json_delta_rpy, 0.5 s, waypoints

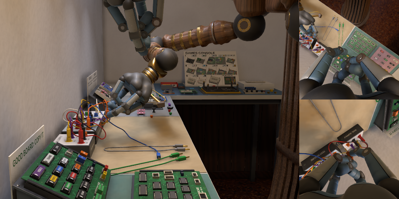R 646 13 124, 73 29 -63, 59 22 78, 0, tips 0 21 150, 14 1 176, 0 -24 105, -13 0 175. L 543 365 364, -23 -30 -93, -95 26 15, 0, tips 0 -20 148, 20 0 179, 0 24 106, -20 0 179. Base. Camera 581 1174 383, -6 -98 -18, -100 6 0

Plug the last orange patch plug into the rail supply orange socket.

{"right": {"position": {"x": 34.2, "y": 7.2, "z": 0.6}, "thumb": {"thumb_x": 0.0, "thumb_y": 5.2, "thumb_z": -5.9}, "index": {"index_x": -9.8, "index_y": 0.5, "index_z": -6.2}, "middle": {"middle_x": 0.0, "middle_y": -1.4, "middle_z": 6.9}, "ring": {"ring_x": 10.1, "ring_y": 0.3, "ring_z": -6.1}}, "left": {"position": {"x": 0.0, "y": -0.2, "z": 0.0}, "thumb": {"thumb_x": 0.0, "thumb_y": -5.5, "thumb_z": -4.3}, "index": {"index_x": 0.2, "index_y": 0.1, "index_z": -0.5}, "middle": {"middle_x": 0.0, "middle_y": 0.9, "middle_z": 7.3}, "ring": {"ring_x": -0.2, "ring_y": 0.2, "ring_z": -0.5}}, "base": {"forward": 0.2, "left": -0.1, "turn_left": 0.0}}
